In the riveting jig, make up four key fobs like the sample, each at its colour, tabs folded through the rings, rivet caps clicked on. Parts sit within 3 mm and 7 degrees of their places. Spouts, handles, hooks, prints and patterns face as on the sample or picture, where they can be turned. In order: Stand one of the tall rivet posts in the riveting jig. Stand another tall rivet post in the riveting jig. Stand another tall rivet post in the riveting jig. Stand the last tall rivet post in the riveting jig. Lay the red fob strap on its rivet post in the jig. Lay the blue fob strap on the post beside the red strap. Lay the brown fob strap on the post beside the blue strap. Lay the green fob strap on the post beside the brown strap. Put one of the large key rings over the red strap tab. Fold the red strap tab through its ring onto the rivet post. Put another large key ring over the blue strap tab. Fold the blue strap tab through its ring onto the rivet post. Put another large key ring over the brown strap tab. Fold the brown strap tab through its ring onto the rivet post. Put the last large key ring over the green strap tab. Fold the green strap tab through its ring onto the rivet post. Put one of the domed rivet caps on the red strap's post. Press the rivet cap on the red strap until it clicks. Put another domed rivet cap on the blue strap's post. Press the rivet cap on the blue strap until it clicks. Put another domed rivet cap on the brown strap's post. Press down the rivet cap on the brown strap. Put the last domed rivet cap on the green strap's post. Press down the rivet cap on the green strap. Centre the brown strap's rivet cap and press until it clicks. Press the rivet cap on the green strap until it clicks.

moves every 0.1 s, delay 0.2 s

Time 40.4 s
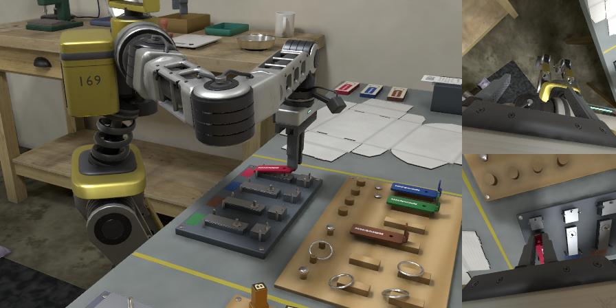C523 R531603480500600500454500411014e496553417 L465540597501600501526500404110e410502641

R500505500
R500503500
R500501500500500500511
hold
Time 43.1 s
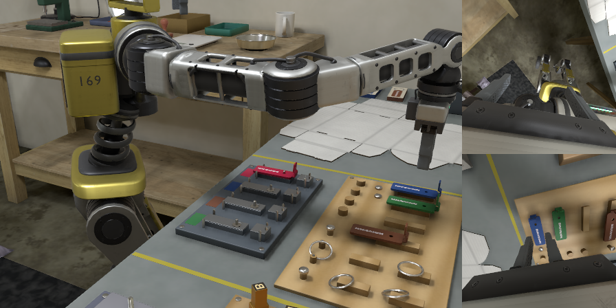C523 R594596463499600500454500411025e526551445 L465540597501600501526500404110e410502641

R504511498
hold
hold
R500500501
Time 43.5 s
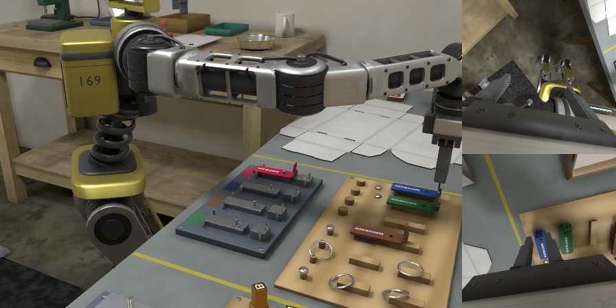C523 R598601461500600500454500411025e528552448 L465540596501600501526500404110e410502641

hold
hold
hold
R500505499
R499510499
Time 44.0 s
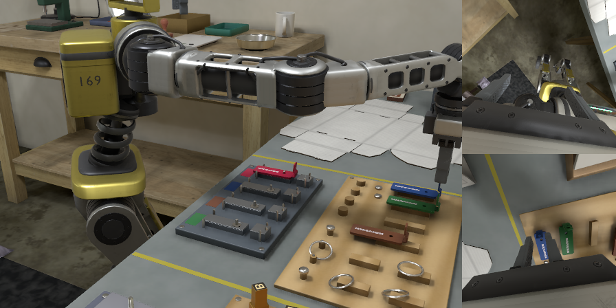C523 R598601461500600500454500411025e527552448 L465540597501600501526500404110e410502641

R499513500
R500513500
R500509500
R500505500
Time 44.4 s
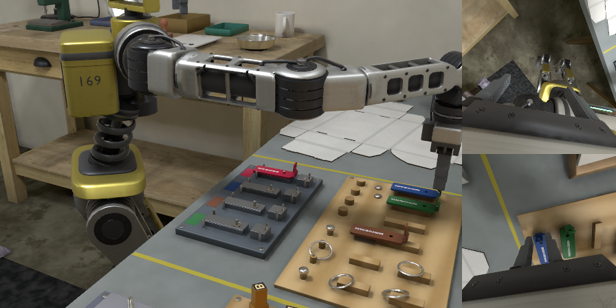C523 R598606461500600500454500411025e527554447 L465540596501600501526500404110e410502641

hold
hold
R500500500500500500484
hold
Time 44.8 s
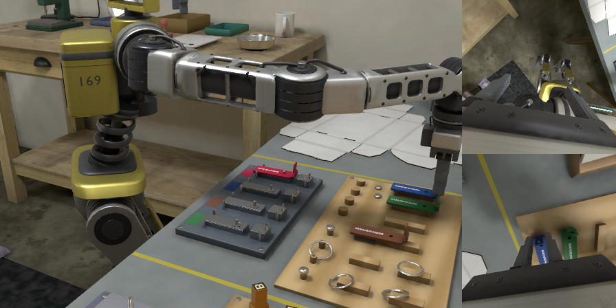C523 R598607461500600500454500411025e527555447 L465540597501600501526500404110e410502641

hold
hold
R500500500500500500495
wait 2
R500493500
R499485500
R495476500
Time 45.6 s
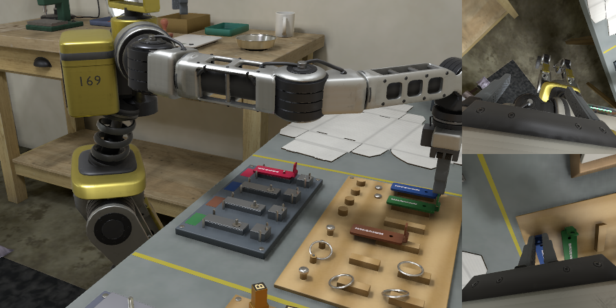C523 R598607461500600500454500411014e527554447 L465540597501600501526500404110e410502641

R489472500
R476477501
R463487501
R453495501
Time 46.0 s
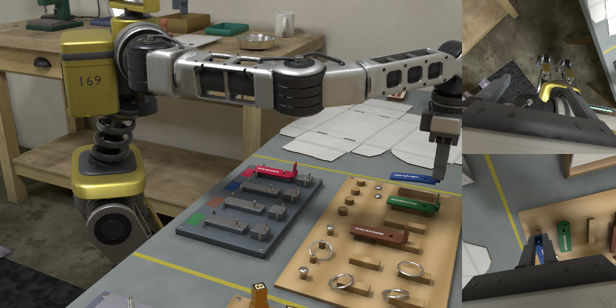C523 R595597461500600500454500411014e524551442 L465540597501600501526500404110e410502641

R447499501
R446501502501500501500
R446501502
R446501502
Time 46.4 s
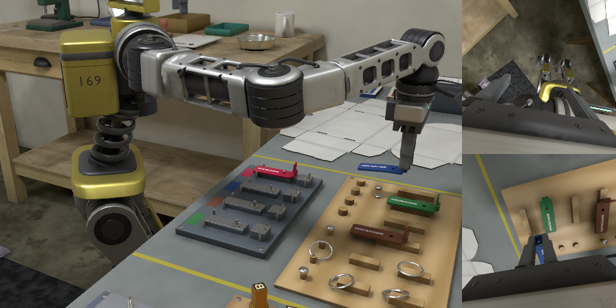C523 R575595462501600499454500411014e510552426 L465540596500600501526500404110e411502641

R445500502
R445500502
R446501502
R447501502
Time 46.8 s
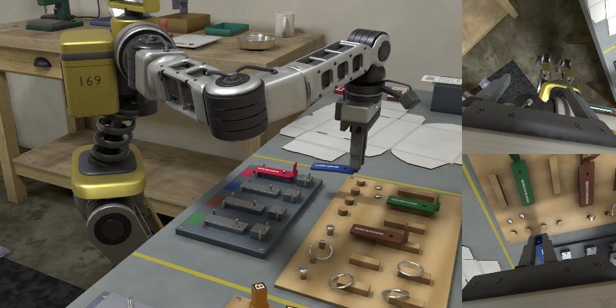C523 R552595462501600500454500411014e495552416 L465540597500600501526500404110e411502641

R448502502
R456507501
R467512501
R481515501
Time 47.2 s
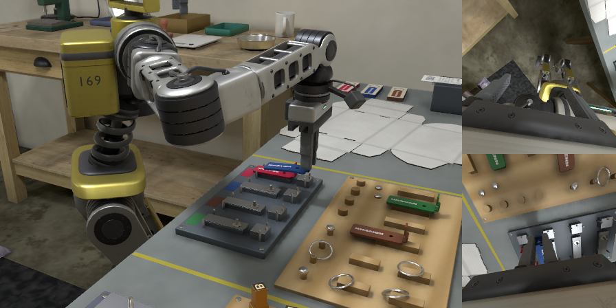C523 R530595463501600500454500411014e479550410 L465540597500600501526500404110e411502641

R492515500
R498510500
hold
hold
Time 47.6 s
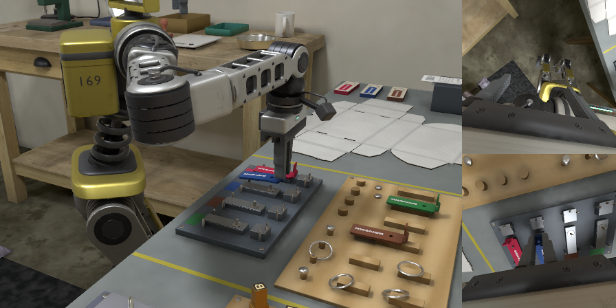C523 R523601463500600500454500411014e475550409 L465540597501600501526501404110e410502641

R500500500
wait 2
R500502500
R500504500
R499506501
R499507501
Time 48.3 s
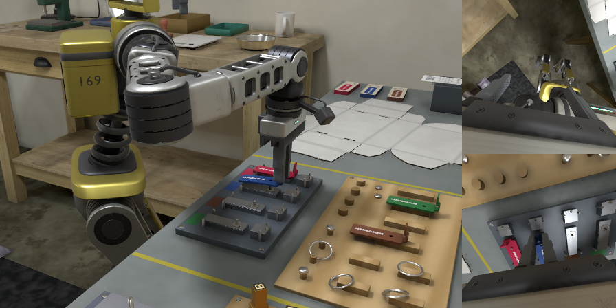C523 R523602463500600500454500411014e474550409 L465540597501600501526500404110e410502641

R500507500
R500505500
R500503500
R500502500500500500511
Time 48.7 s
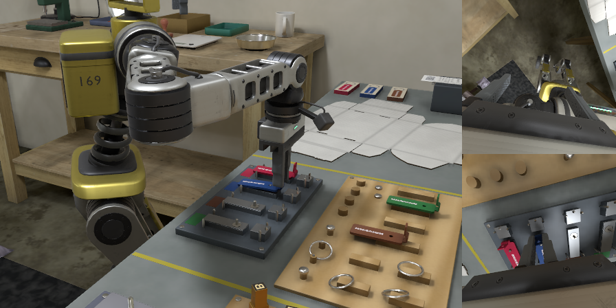C523 R522605463500600500454500411014e474550409 L465540597501600501526500404110e410502641

hold
hold
hold
hold
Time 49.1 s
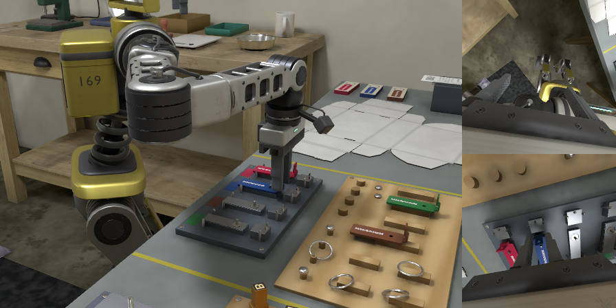C523 R522606463500600500454500411025e474550409 L465540597501600501526500404110e410502641

hold
R500493500
R501486500
R503478497
R507475493
R517481485
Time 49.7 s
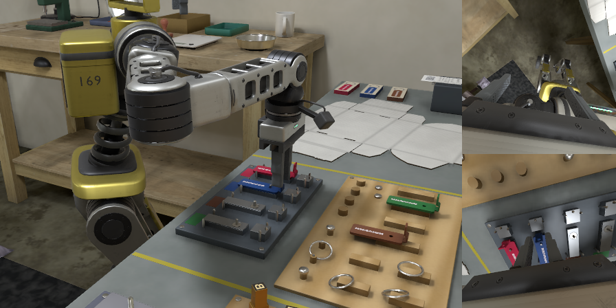C523 R523602463500600500454500411025e475550409 L465540597501600501526500404110e410502641

R527491477
R534497470500499500500
R537500466
R539500465
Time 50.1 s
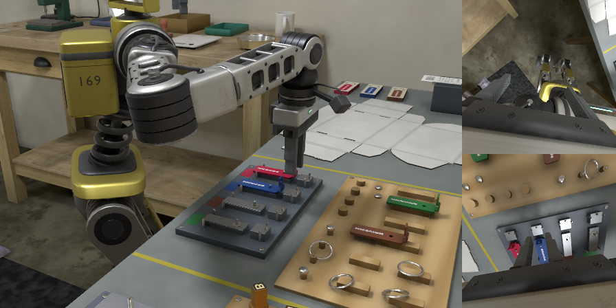C523 R531595456500600500454500411025e477550410 L465540597501600501526500404110e410502641

R539500464
R540500465499499499500
R540501465
R539501465
